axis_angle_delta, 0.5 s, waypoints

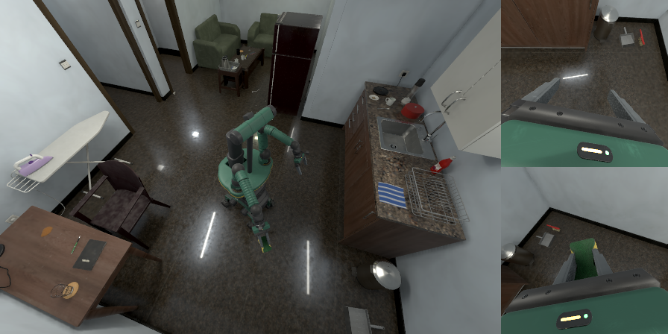R 570 -465 1039, 59 -31 -74, -47 -88 0, 37. L 437 247 1029, 49 7 -87, 13 -99 0, 110. Base. Camera 668 -739 2339, -37 44 -82, 76 65 0

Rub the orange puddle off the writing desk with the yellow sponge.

right position: 0.0 0.0 0.0; rotation: -0.87 0.14 -0.47 0.1; gripper: 3.6
left position: 0.0 0.0 0.0; rotation: -0.98 -0.08 -0.16 0.1
base: -7.7 -10.9 -5.5
